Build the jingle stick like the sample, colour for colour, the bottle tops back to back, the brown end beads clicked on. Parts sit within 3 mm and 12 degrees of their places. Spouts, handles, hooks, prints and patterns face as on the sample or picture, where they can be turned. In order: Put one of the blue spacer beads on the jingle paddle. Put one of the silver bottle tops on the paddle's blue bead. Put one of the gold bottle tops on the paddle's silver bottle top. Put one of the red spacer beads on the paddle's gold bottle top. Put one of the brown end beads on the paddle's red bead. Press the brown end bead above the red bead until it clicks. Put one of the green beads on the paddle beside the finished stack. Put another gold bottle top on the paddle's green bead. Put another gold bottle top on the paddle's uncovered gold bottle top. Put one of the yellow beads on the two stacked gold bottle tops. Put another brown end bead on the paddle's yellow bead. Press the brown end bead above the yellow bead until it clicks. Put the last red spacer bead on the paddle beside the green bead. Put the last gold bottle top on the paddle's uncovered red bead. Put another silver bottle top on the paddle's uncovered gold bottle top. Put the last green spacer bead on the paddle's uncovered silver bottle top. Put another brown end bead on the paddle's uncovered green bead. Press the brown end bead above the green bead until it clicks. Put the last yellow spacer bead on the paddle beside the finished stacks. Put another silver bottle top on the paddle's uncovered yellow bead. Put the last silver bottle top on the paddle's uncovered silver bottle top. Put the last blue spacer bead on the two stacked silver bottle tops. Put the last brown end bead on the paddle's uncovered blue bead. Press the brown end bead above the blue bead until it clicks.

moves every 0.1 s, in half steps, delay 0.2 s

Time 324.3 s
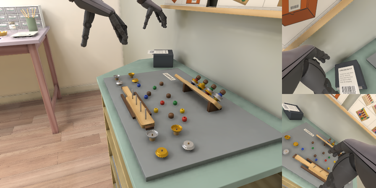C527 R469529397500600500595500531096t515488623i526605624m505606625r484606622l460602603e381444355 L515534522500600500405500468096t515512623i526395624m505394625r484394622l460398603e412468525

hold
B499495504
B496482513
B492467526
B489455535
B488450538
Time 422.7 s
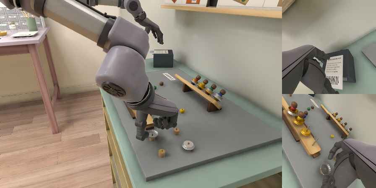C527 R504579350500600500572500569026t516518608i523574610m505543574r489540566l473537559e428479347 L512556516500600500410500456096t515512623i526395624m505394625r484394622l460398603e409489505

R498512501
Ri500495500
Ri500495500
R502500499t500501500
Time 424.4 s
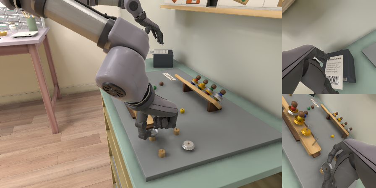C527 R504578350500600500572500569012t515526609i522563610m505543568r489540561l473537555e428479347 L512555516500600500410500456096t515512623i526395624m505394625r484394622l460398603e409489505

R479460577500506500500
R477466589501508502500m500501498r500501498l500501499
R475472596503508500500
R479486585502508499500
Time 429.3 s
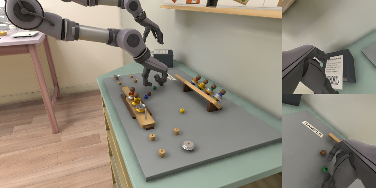C527 R511580428500600500595500532017t516524608i523568610m505544574r489540566l473537559e413508400 L512556516500600500410500456096t515512623i526395624m505394625r484394622l460398603e409489505

R498524501
R500516500i500495500
Ri500495500
Rt500501500i500495500
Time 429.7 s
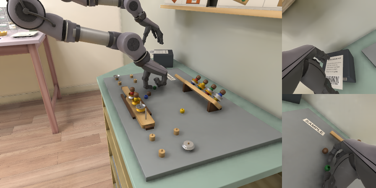C527 R511584428500600500595500532012t516528608i522564610m505544574r489540566l473537559e414508401 L512556516500600500410500456096t515512623i526395624m505394625r484394622l460398603e409489505

R500500500t500502500i500495500
Rt500503500i500495500
Rt500504500i500495500
Rt500500499i500499500
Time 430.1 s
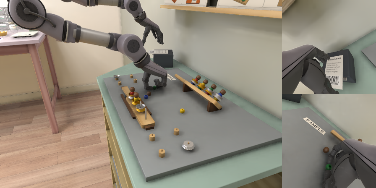C527 R511585428500600500595500532006t516530608i522559610m505544574r489540566l473537559e415508402 L512555516500600500410500456096t515512623i526395624m505394625r484394622l460398603e409489505

Rt501502499i500497498m500500499r500500499l500500499
Rt501504498i500496497m500500497r500500497l500500497
R500498500
R500494500t501505499i500495498m500500497r500500497
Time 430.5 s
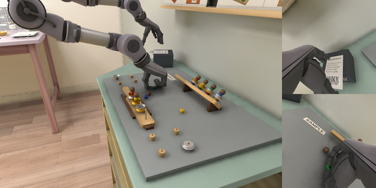C527 R511585428500600500595500532005t515530608i522557610m505544574r489540566l473537559e415508402 L512555516500600500410500456096t515512623i526395624m505394625r484394622l460398603e409489505

R500486500m500500497r500500497l500500498
R499480496m500500497l500500498
R493476477500496500500m500500497r500500497l500500498
R486472451500490500500
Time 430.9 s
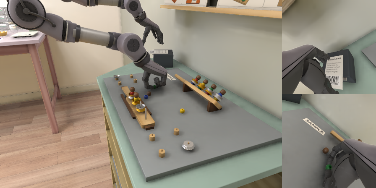C527 R511584428500600500595500532003t516531608i522556610m505544570r489540562l473537556e414508401 L512555516500600500410500456096t515512623i526395624m505394625r484394622l460398603e409489505

R477466419500484500500m500500497r500501498l500501498
R471460403500482500500
R469460397500480500500
R469460397500478500500m500501499r500501499l500501499
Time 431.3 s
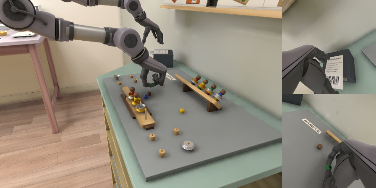C527 R508578419500600500592500538003t515531609i522556610m505544567r489540559l473538554e410507390 L512555517500600500410500456096t515512623i526395624m505394625r484394622l460398603e409489505

R470460393500478500500
R470466396501478502500
R471480403501480502500
R475498413501482502500
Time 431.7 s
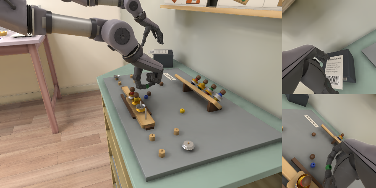C527 R502569398501600500586500551004t515531609i522556610m505545565r488542558l473539552e407496363 L512555516500600500410500456096t515512623i526395624m505394625r484394622l460398603e409489505

R481520442500488500500
R492530473500494500500
R496524495
R499510498
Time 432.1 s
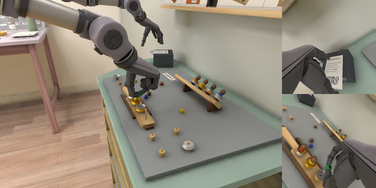C527 R497568380500600500579500562004t515531609i522555610m505545565r488542558l473539552e409482345 L512556516500600500410500456096t515512623i526395624m505394625r484394622l460398603e409489505

hold
hold
R501502502
R504504502
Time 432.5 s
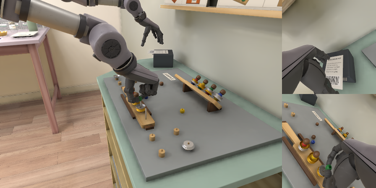C527 R496571380500600500578500562004t515531609i522555610m505545565r488542558l473539552e409483346 L512556516500600500410500456096t515512623i526395624m505394625r484394622l460398603e409489505

R506506500
R506506500
R503508500
R500510500
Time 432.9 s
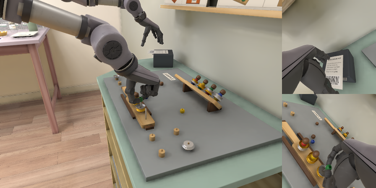C527 R497572380500600500578500562004t515531609i522555610m505545565r488542558l473539552e410484347 L512555516500600500410500456096t515512623i526395624m505394625r484394622l460398603e409489505

R497516500
R497520500
R500514500
hold
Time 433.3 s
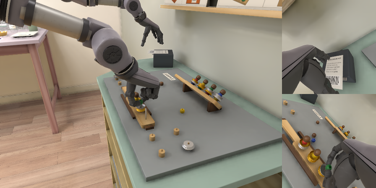C527 R497575380500600500578500562004t515531609i522555610m505545565r488542558l473539552e410486349 L512556516500600500410500456096t515512623i526395624m505394625r484394622l460398603e409489505

hold
hold
R500502500t501504498i500497498
Rt500501499i500499499
R500502500t500499500i500501500
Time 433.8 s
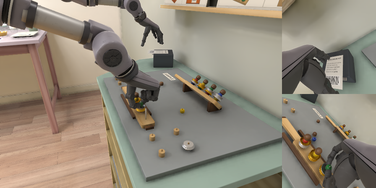C527 R497576380500600500578500562004t515531609i522555610m505545565r488542558l473539552e410487350 L512555516500600500410500456096t515512623i526395624m505394625r484394622l460398603e409489505

hold
Rt500499500i500501500
R500498500t500499500i500501500
R500490500t500496500i500503500
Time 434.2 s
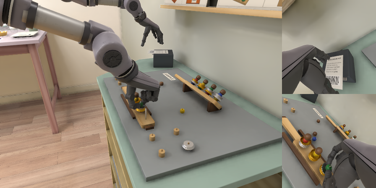C527 R497576380500600500578500562005t515530608i522557610m505545565r488542558l473539552e410487351 L512555516500600500410500456096t515512623i526395624m505394625r484394622l460398603e409489505

R500478503t501493500i501509500m500499503r500499502l500499502
R505458512t500493500i501510500m500499505r500499505l500499504
R510446526500502500500t500497500m500499507r500499506l500499505
R524456558500506500500t500501500m500500506r500499505l500499505
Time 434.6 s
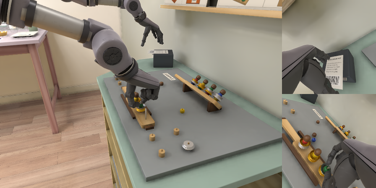C527 R497574380500600500578500562011t515527608i522560610m505545565r488542558l473539553e410486349 L512555516500600500410500456096t515512623i526395624m505394625r484394622l460398603e409489505

R534480590500508500500m500500504r500499504
R538506607500510500500
R540522606500510500500m500500501l500500501
R541530608500508500500m500500501
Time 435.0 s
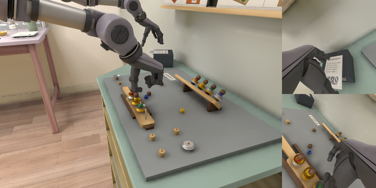C527 R501566391500600500580500560016t516525608i523568610m505544573r489540565l473537559e410489353 L512556516500600500410500456096t515512623i526395624m505394625r484394622l460398603e409489505

R542532609500508500500
R541530605500508500500
R540530603500510500500
R535528594499508498500
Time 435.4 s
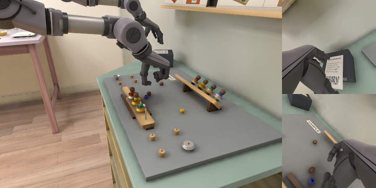C527 R509571412500600500584500554016t516525608i523568610m505544574r489540566l473537559e414503379 L512555516500600500410500456096t515512623i526395624m505394625r484394622l460398603e409489505

R530526586499508498500
R523522562
R516518542500504500500
R507510518
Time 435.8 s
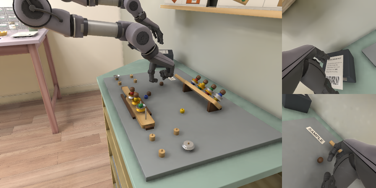C527 R516577432500600500587500549016t516525608i523568610m505544574r489540566l473537559e421507401 L512555516500600500410500456096t515512623i526395624m505394625r484394622l460398603e409489505

R502504506
hold
hold
R499514498t500501500i500498500
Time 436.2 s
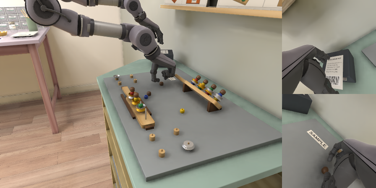C527 R519580438500600500588500548016t516525608i523568610m505544574r489540566l473537559e424506407 L512556516500600500410500456096t515512623i526395624m505394625r484394622l460398603e409489505

R499528498t500504500i500494500
R499528498
R500516500t500504500i500494500
R502508499i500494500
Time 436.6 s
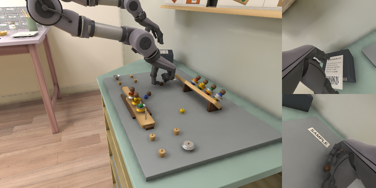C527 R518584438500600500588501548012t516527608i522564610m505544574r489540566l473537559e425506408 L512556516500600500410500456096t515512623i526395624m505394625r484394622l460398603e409489505

R500502500i500494500
Rt500502500i500494500
Rt500500499i500499499
Rt500503498i500497497m500500498r500501498l500500499
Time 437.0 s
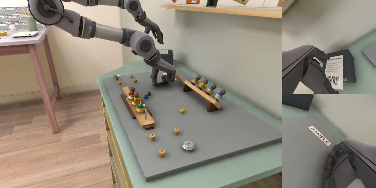C527 R519585438500600500588500548006t516529609i522558610m505544574r489540566l473537559e426506408 L512555516500600500410500456096t515512623i526395624m505394625r484394622l460398603e409489505

Rm500500497r500500497l500500497
R500498500t501505499i500495498m500500497
R500494500t501505499m500500497r500500497
R500486500m500500497r500500497l500500498
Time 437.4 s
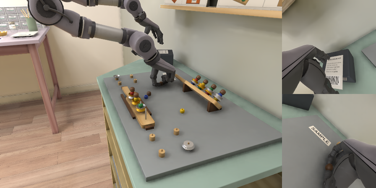C527 R518585438500600500588500548005t515530608i522557609m505544572r489540564l473537558e425506408 L512556516500600500410500456096t515512623i526395624m505394625r484394622l460398603e409489505

R499480496m500500497l500500498
R494474478m500500497r500500497l500500498
R483470456
R471468427m500500497r500501498l500501498
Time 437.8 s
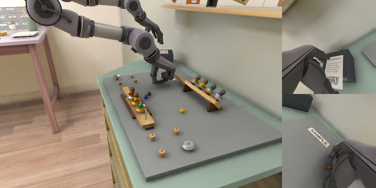C527 R518582437500600500588500548005t515530608i522557610m505544568r489540561l473537555e424506408 L512555516500600500410500456096t515512623i526395624m505394625r484394622l460398603e409489505

R464470407
R462472398
R462472398m500501499r500501499l500501499
R460474397
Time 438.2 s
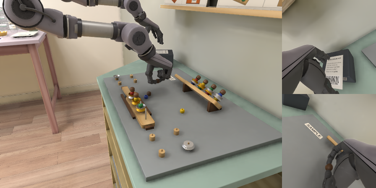C527 R512576422500600500588500548005t515530608i522557610m505544565r488541558l473538553e417507394 L512556516500600500410500456096t515512623i526395624m505394625r484394622l460398603e409489505

R460476397
R459476395
R460478399
R463488405
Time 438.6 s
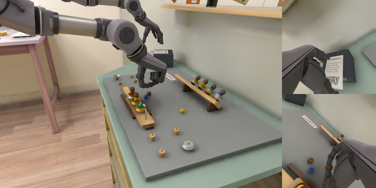C527 R504570400500600500588500548005t515530608i522557610m505545565r488542558l473539552e409500370 L512555516500600500410500456096t515512623i526395624m505394625r484394622l460398603e409489505

R467500417
R478516442
R487526466
R496520490
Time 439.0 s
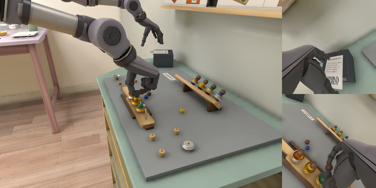C527 R497568382500600500588500548005t515530608i522557610m505545565r488542558l473539552e406487350 L512556516500600500410500456096t515512623i526395624m505394625r484394622l460398603e409489505

hold
hold
hold
R500502500
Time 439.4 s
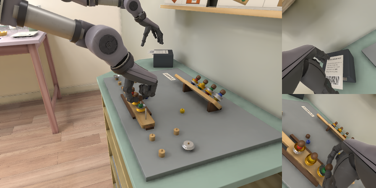C527 R496571380500600500588500548005t515530608i522557610m505545565r488542558l473539552e406486349 L512555516500600500410500456096t515512623i526395624m505394625r484394622l460398603e409489505

R501504502
R504508502502500499500
R506508500
R503508500
R500508500
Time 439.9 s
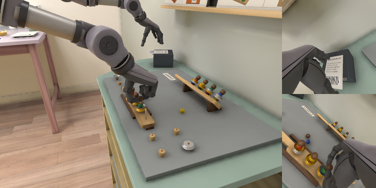C527 R496572380500600500588500548005t515530608i522557610m505545565r488542558l473539552e406487350 L512556516500600500410500456096t515512623i526395624m505394625r484394622l460398603e409489505

hold
R499504498
hold
hold
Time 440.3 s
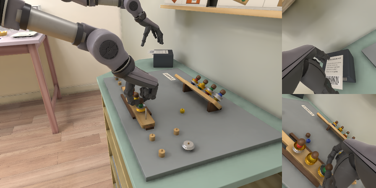C527 R497574380500600501588499548005t515530608i522557610m505545565r488542558l473539552e406488351 L512556516500600500410500456096t515512623i526395624m505394625r484394622l460398603e409489505

Rt501503499i500497498
Rt500501500i500499500
Rt500499500i500501500
hold
